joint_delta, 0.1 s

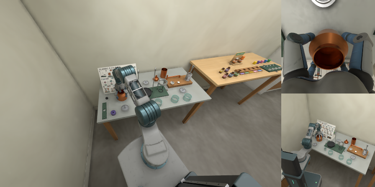R joints 17 -17 59 70 0 50 -27, 707 -47 65, 0 0 -100, 89 46 0, 113, tips 0 -65 157, 67 0 157, 0 67 158, -65 0 158. Torso joints 587. Base. Camera 8 123 837, 57 -34 -75, -51 -86 0

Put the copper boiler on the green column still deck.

R502497478512501510501485t500518499i471500497m500470497r528500497 B500500500
